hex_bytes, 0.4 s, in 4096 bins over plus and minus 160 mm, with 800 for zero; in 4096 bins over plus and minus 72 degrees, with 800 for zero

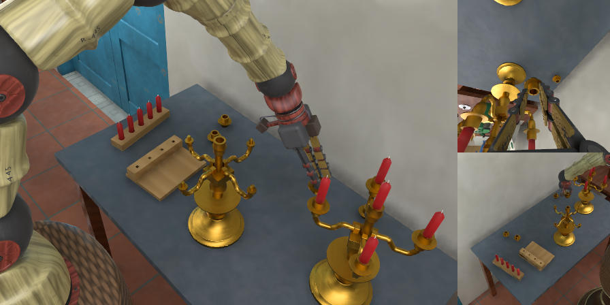R 246 728 681, 46 87 -17, 35 0 94, 26. Base. Camera 1700, 3 70 72, 100 -4 0

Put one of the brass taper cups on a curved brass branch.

9335604847FE8107F6FF6800800800
